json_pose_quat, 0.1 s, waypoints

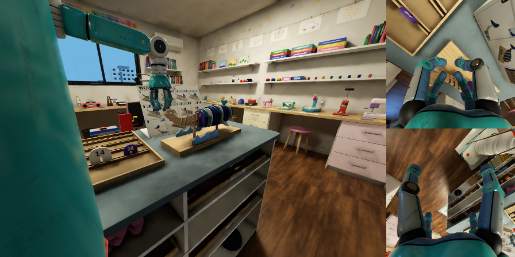R 371 -196 1179, 0 0 -100, 0 100 0, 126, tips 0 -73 123, 72 0 123, 0 72 123, -72 0 123. L 365 575 1012, 1 0 -100, -5 100 0, 26, tips 0 19 123, 19 0 124, 0 -20 123, -19 0 123. Base. Head 52 17. Camera 134 73 1089, 59 75 -30, 78 -62 0
{"right": {"position": [0.371, -0.196, 1.179], "rotation": [0.002, 0.000, -1.000, 0.000], "gripper": 0.126, "thumb": [0.000, -0.073, 0.123], "index": [0.072, 0.000, 0.123], "middle": [0.000, 0.072, 0.123], "ring": [-0.072, 0.000, 0.123]}, "left": {"position": [0.365, 0.575, 1.012], "rotation": [0.006, -0.027, 1.000, 0.002], "gripper": 0.026, "thumb": [0.000, 0.019, 0.123], "index": [0.019, 0.000, 0.124], "middle": [0.000, -0.020, 0.123], "ring": [-0.019, 0.000, 0.123]}, "base": [0.000, 0.000, 0.000], "head": [0.901, 0.302]}

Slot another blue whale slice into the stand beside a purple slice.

{"right": {"position": [0.372, -0.196, 1.179], "rotation": [0.001, 0.000, -1.000, -0.001]}, "left": {"position": [0.333, 0.584, 1.002], "rotation": [0.004, 0.059, 0.998, 0.000], "gripper": 0.027}, "head": [0.896, 0.301]}
